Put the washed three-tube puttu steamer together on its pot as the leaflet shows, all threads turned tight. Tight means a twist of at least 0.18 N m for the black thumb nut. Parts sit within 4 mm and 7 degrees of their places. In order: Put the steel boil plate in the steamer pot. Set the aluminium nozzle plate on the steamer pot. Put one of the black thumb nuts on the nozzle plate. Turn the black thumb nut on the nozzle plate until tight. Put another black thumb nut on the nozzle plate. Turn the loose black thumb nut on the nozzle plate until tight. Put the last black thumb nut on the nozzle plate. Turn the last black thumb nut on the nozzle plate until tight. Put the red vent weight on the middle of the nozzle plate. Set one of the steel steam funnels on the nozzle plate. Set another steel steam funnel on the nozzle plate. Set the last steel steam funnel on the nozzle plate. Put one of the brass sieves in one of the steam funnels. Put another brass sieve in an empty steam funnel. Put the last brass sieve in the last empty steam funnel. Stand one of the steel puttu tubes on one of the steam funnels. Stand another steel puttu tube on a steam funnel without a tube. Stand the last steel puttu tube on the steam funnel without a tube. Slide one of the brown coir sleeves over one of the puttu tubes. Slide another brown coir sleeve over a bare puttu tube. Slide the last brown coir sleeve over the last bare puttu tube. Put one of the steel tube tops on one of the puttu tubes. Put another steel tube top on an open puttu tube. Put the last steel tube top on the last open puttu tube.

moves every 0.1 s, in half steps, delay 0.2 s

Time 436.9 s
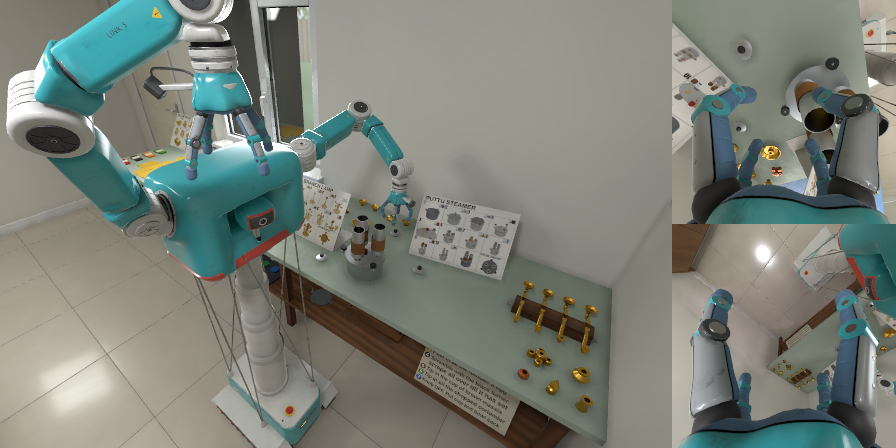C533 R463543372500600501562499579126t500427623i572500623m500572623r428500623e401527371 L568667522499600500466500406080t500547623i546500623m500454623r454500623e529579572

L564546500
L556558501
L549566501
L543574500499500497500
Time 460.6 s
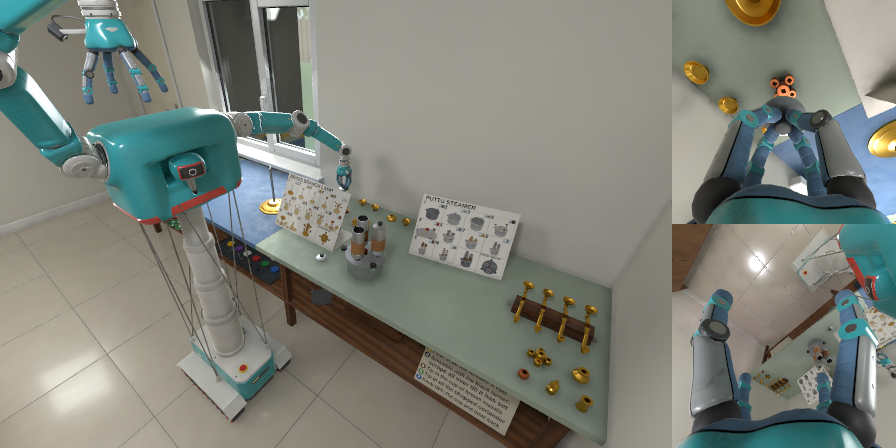C533 R398528424500600501560499580126t500427623i572500623m500572623r428500623e336511423 L516694649500600500453500412013t500512623i513500623m500485624r486500622e459601628

Li473498481m499530480r526498482
L503496495i473498481m499530480r526498482
L513492484i473498481m499530480r526498482
L524486468i473498481m499530480r526498482
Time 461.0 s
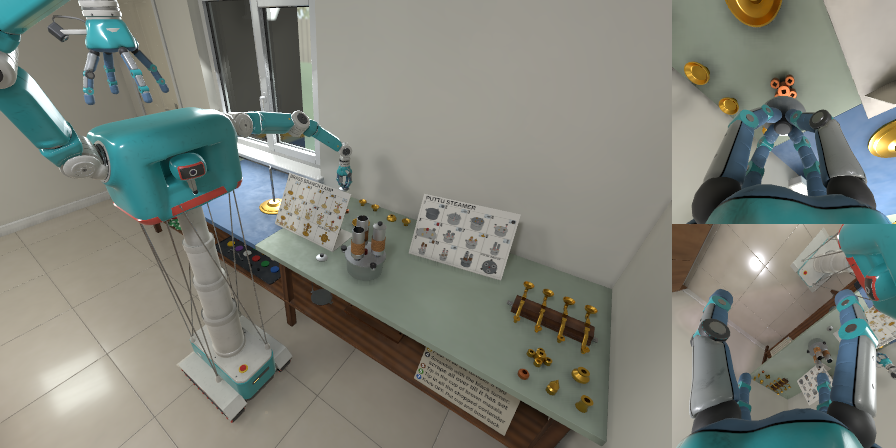C533 R399528424500600501560499580126t500427623i572500623m500572623r428500623e336511422 L517694648500600500453500412013t500512623i513500623m500485624r486500622e459601628

L538478450i473497481m499530480r526498482
L552472433i473497481m499530480r526497482
L560468419i473497481m499530480r526497482
L563464409i473497481m499530480r526497482
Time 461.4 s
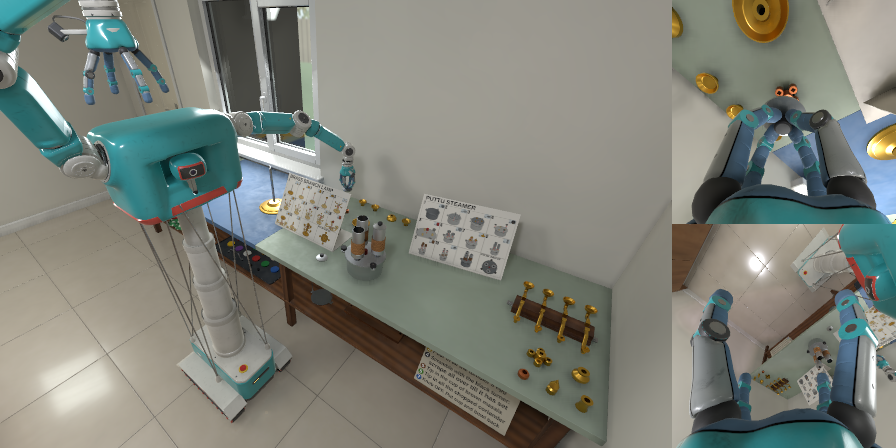C533 R399528424500600501560499580126t500427623i572500623m500572623r428500623e336511422 L522691641500600500453500412013t500512623i513500623m500485624r486500622e462600626

L559464402i473497481m499530480r526497482
L554462404i473497481m499530480r526497482
L546464406500502500500i473497481m499530480r526497482
L539464407i473497481m499530480r526497482
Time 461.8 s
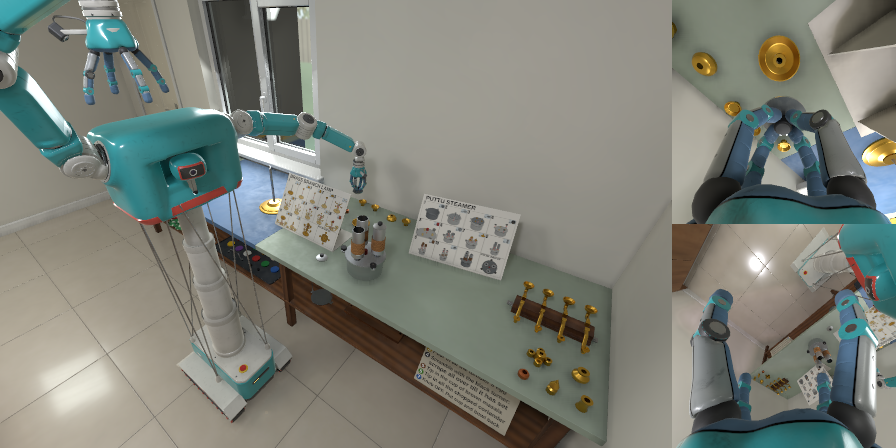C533 R399528424500600501560499580126t500427623i572500623m500572623r428500623e336511422 L536684622500600500453500412013t500512623i513500623m500485624r486500622e470600616

L531464405t500481489i473497481m499530480r526497482
L522466405498500499500i473497481m499530480r526497482
L513468409i473497481m499530480r526497482
L501466410i473497481m499530480r526497482
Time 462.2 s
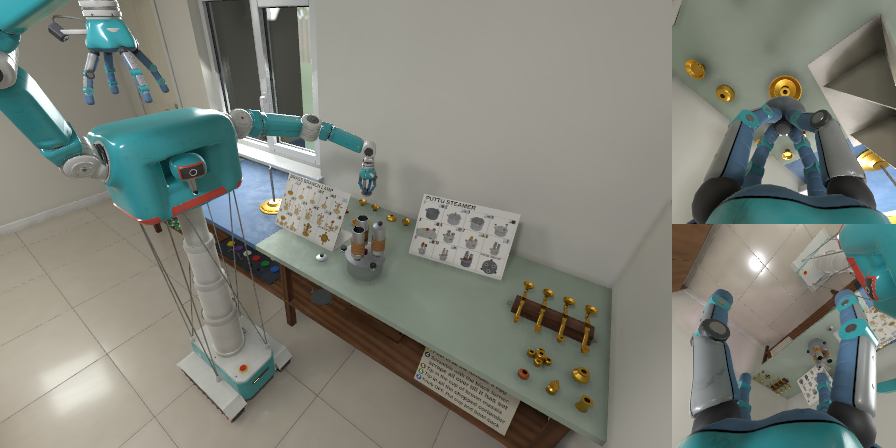C533 R399528424500600501560499580126t500427623i572500623m500572623r428500623e336511422 L545676601500600501452500412013t500512623i513500623m500485624r486500622e476599605

L488466407500502500500i473497481m499530480r526497482
L476466405498502499500i473497481m499530480r526497482
L463466400i473497481m499530480r526497482
L456470397i473497481m499530480r526497482
